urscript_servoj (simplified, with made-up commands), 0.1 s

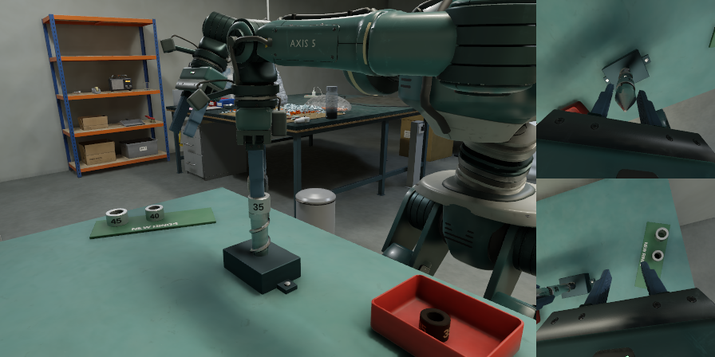R joints 115 70 -109 118 -101 68 44, 488 -300 218, 49 5 -87, 11 -99 0, 52. L joints 89 1 -86 78 88 -94 -138, 452 -69 155, 1 0 -100, -56 -83 -1, 41. Torso joints 394. Base. Camera 733 431 333, -49 -82 -28, -85 52 -3
right: servoj([2.0049, 1.2245, -1.9005, 2.0563, -1.7547, 1.1890, 0.7666])
right: rq_move(134)
left: servoj([1.5540, 0.0244, -1.5034, 1.3583, 1.5311, -1.6349, -2.4068])
left: rq_move(159)
set_torso([0.394])
set_base([0.000, 0.000, 0.0000])

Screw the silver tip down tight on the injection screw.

left: servoj([1.5602, 0.0248, -1.5113, 1.3551, 1.5402, -1.6317, -2.0433])
set_base([0.000, 0.000, 0.0001])
